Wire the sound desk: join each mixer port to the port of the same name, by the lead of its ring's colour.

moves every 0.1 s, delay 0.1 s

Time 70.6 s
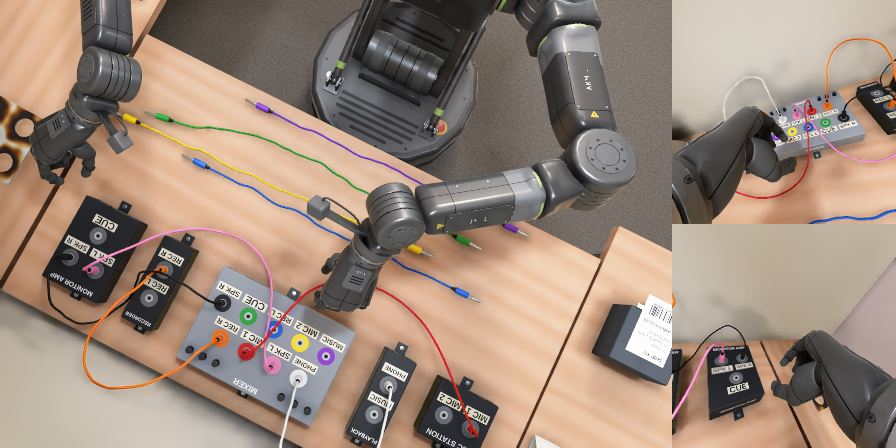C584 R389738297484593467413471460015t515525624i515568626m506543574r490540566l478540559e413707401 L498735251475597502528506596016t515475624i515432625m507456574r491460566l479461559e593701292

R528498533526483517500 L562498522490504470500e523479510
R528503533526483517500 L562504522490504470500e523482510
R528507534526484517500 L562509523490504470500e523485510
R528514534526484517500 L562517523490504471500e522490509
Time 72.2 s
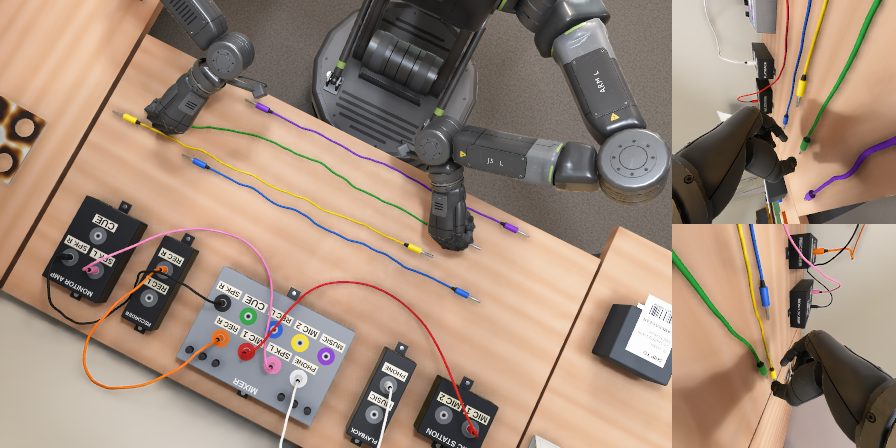C584 R414775334429567522470500405015t515525624i515568626m506543574r490540566l479539560e412709405 L563775273566567467544500590016t515475624i515432625m507456574r491460566l479461559e609704293

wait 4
R500499500 L500499500
hold
R500499500
L500499501
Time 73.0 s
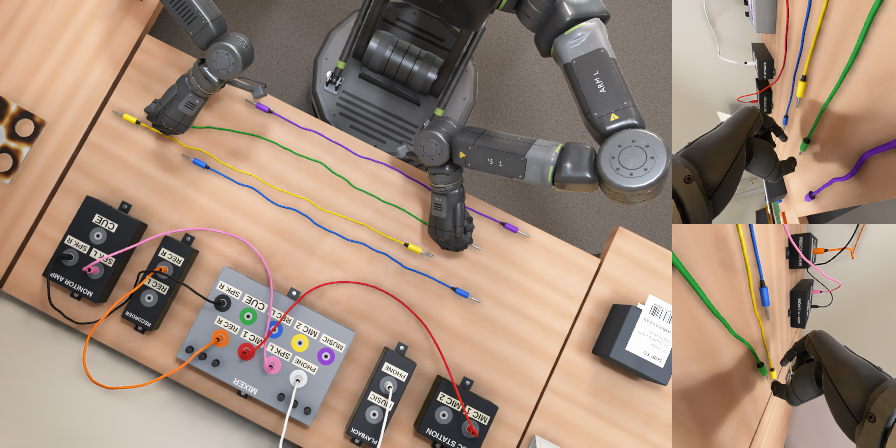C584 R413775334429567522470500405015t515525624i515568626m506543574r490540566l479539560e412709405 L563775273566567467544500590016t515475624i515432625m507456574r491460566l479461559e609704293

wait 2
R501505501i500498499 L501506500i500501500
R501513501t500505499i501493498m500501499r500501499l500500499 L500513500t500496500i500505499m500500499r500500499l500500499
R501518501t500501500i500498500m500501501l499500500 L500518500t500499500i500502500m500500501r499500500l500500501
R500518500500501500500t500505501i500497501l500500501 L500517500t500495500i500505500
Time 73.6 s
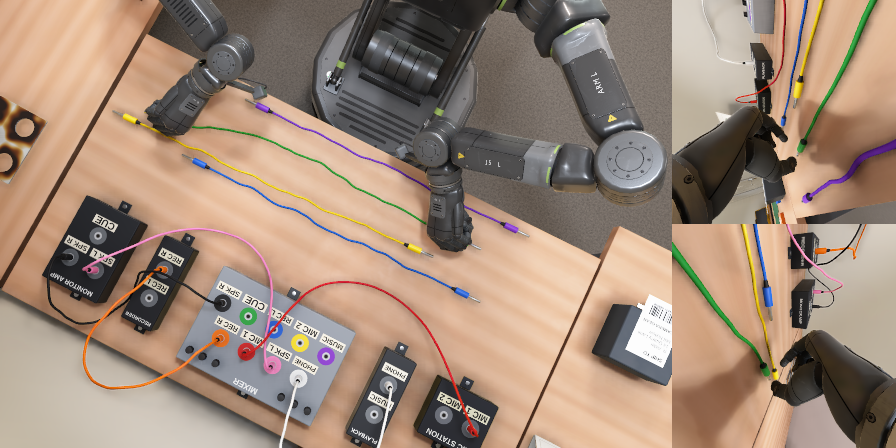C584 R413777334429567522470500405013t515526624i516565625m506543574r490540566l479539559e412710404 L563777273566567467544500590014t515474624i515433625m507456574r491460566l479461559e608705292

R500513500t499509501i500493501m500500501l500500501 L501513500t500491501i501508501r500500501l500500501
R501509501t500503499i500496499l501500500 L501509501t500497499i500503499m499500499l500500499
R501504501t500501500i500498500r500500501 L501505501t500501500i500501500m499500500l500500499e496501499
Rt500504500i500499500e501498497 L501503501500500500500t500498500i500503500
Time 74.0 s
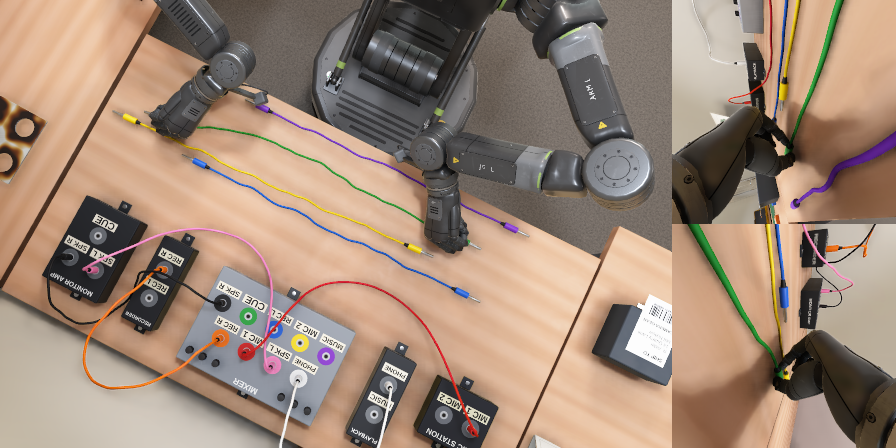C584 R413783334429567523469500405004t515533624i516560626m506544574r490541565l479539560e412713401 L563783273566567467544500590004t515467624i516440626m506456574r490460566l478461560e607709291

Rt501504499i501495499m500500499r500499500 Lt501498500i501503500
Rt501510497i502490497m500500497r500500497l500500498 Lt501492498i501508497m500500498r500500498l501500499
Rt502513495i503485494l500500497 Lt502486496i503515495m500500497r500500497l501500497
Rm500500497r500500497l501500497 Lt502486496
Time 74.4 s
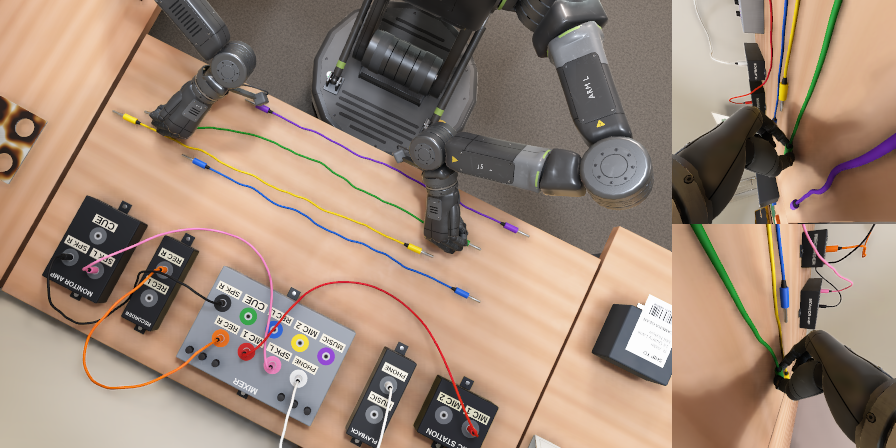C584 R413783333429567522469499405002t515535624i516559625m506544573r490540565l479539559e412712401 L563783272566567466544501590002t515466624i516440625m506456574r490460566l479461559e606708291

Ri502486495m500500497r500500497l501500497 Lt501489496m500500497r500500497l501500497
Rt501511497m500500497 Lm500500497r500500497
Rm500500497r500500497l500500498 Lt501489497m500500497l501499498
R502498501m500500497r499500497l500500498 L501498503m500500497r500500497l500500498
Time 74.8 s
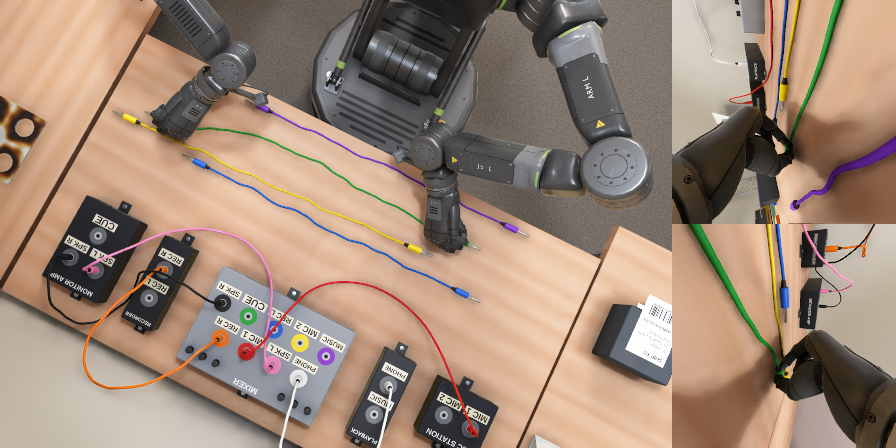C584 R413783333429567522469499405000t515536623i516559625m507544569r491540561l480539555e412712401 L563783272566567466544501590000t515463623i516441626m506456570r490460562l479461555e606708291

R503490501 L500491503i502515495m500500497l500500498
R504475499500500498500m500500497r500501497l500501498 L496475503501500501500
R505456496498501497500t501507497i502491497m500500497r500501498l500501498 L490454502500499503500t502489497i502512496m500500497r499499498l500499498
R504444492496502495500t501504499i501495499m500500497 L483440500501498507500t501493498i501507498e508470511
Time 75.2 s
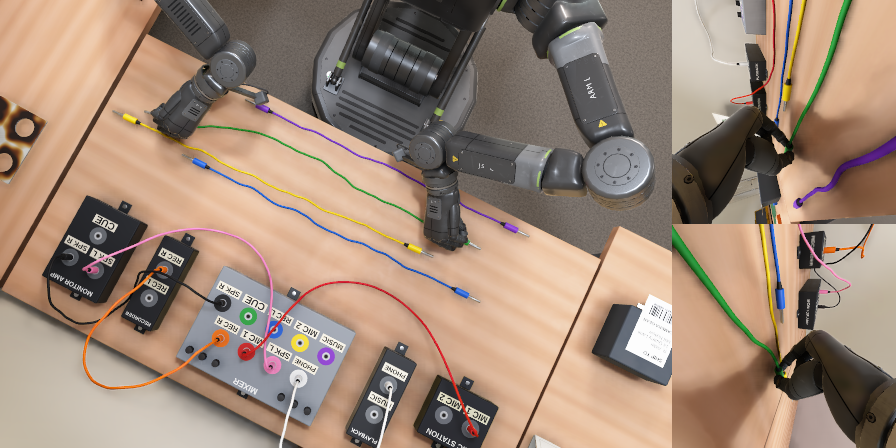C584 R414780333430567523469500405000t515536624i516558625m507544566r490540558l479539553e412711402 L562780273566567467544500590001t515465624i516442625m506456567r491460559l479461553e607706292

R501439487493504493500r499502499l500501499 L475435497502497510500t501494498i501505498m500500497e504467512
R497440482490505490500m500501500r500502500l500501500 L467435492503496514500t501495498m500500499r500498499l500499500
R493443478489506487500m500500501 L460440489503495517500r500498500l500499501
R489448474487507485500 L454445485503494519500m500500501
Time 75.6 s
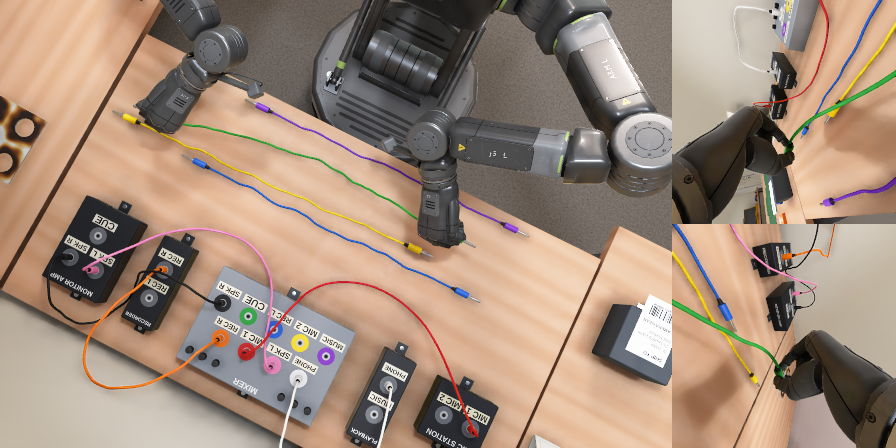C584 R415758328437575520465495407002t515534624i516558625m507544564r490542557l478541552e413703407 L552756272558576471541504591001t515465624i516442625m506455564r490459557l479459552e608695296

R486454471485508484500 L449452483503494521500
R482461468484508483500 L445458480503493523500e474490501
R479466466483509482500 L443465478504493525500t501492498i501507498e472494500
R477472465481509480500 L440471476504493527500t501491497i501509497m500500499r500500499l500500499
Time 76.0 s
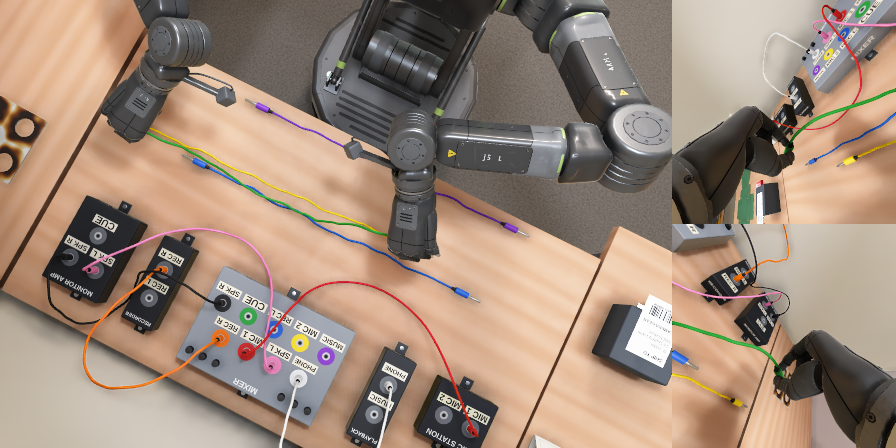C584 R410740316457590510453487412002t515534624i516558625m507544564r490543557l478541552e414699408 L532737265537590478531510595002t515465624i516442625m506455565r490457558l478459553e601690297

R476478464480510480500t501507498i501493498e501502489 L438478474504492528500t501489497i501510497
R475484464480510479500t501508497i501492497m500501499e501504487 L438484473504491530500t501488497i502512496m500500498r500500498
R474490464479511478500t501510497i501490497r499500499e501506485 L437490472504491531500t501487496i502513495r500499499
R474497464479511477500t501511497i501489496l500501499 L439498472504491532500l500499499
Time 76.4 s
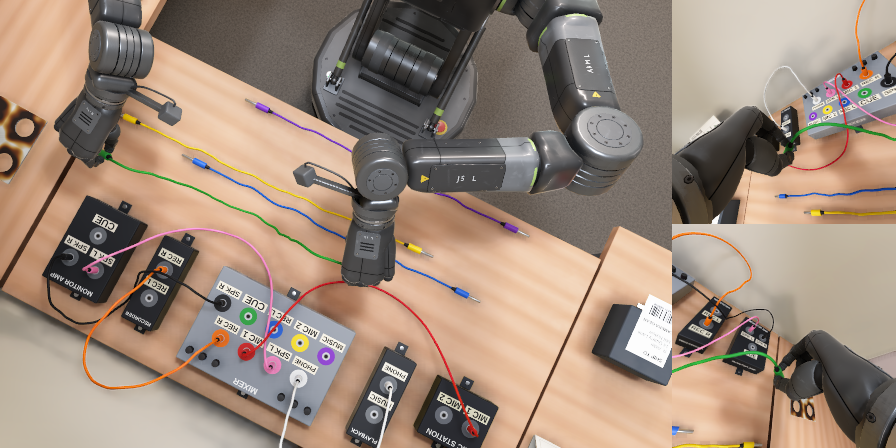C584 R402731301484598490438482424002t515535624i516558625m507544564r490543557l478541552e414700403 L506728255504599486516513598001t515465624i516442625m506455564r490458557l478459552e588691296

R473502464478512477500t501512496i502488495m500500499e501509489 L438504472504491533500t502487495i502514495e465524496
R474509466477512476500t501513496i502487495e498521484 L441512473504491533500i502513495r500500499e468527497
R476517468477512476500t502513496 L444521475504490533500e470532498
R478533472480511478500i502488496 L451537478504491530500e472541496
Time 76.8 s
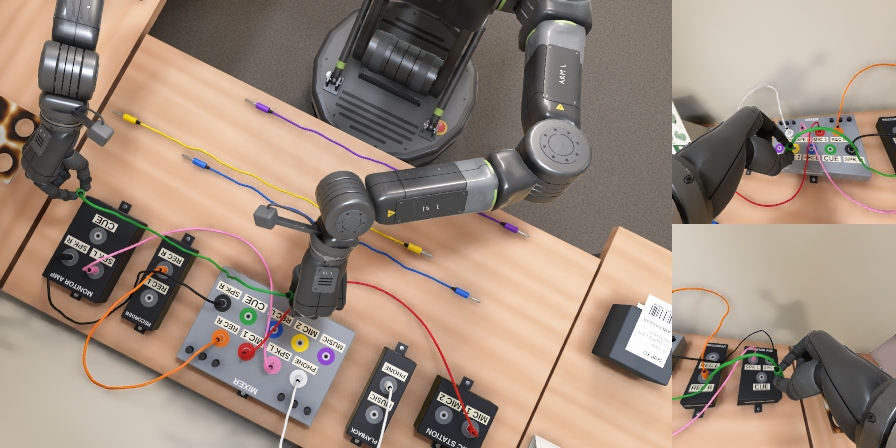C584 R392731286512592463422486439001t515535624i516557625m507545563r490543556l478542551e415704397 L481728244464593490498510599001t515464624i516442625m506455563r490457556l478458551e574699294

R482541475483509482500 L457548480503493525500e474544498
R488547482488506488500 L470554486502495517500e480541500
R495547490 L483554493e487535502
R499539497 L494545498500499504500e492526501
